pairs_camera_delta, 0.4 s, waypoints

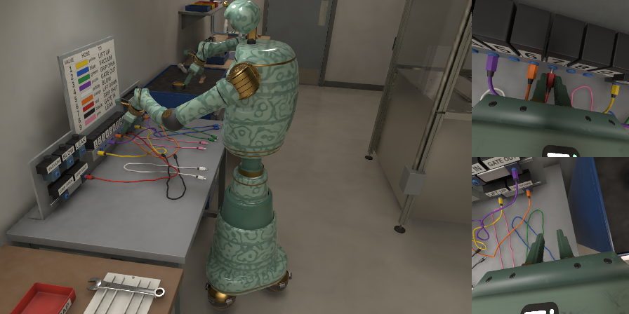R -269 -419 1961, -53 71 46, 13 -47 87, 26. L -534 -121 1692, -53 72 45, 13 -46 88, 16. Base. Camera 827, 5 -88 -47

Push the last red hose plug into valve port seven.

R: position x=-1 y=+0 z=+0 | L: position x=-17 y=-1 z=+1 rotation rx=+0.0 ry=-0.3 rz=+0.2 grip=-16 | base forward=+0 left=+0 turn_left=+0.0
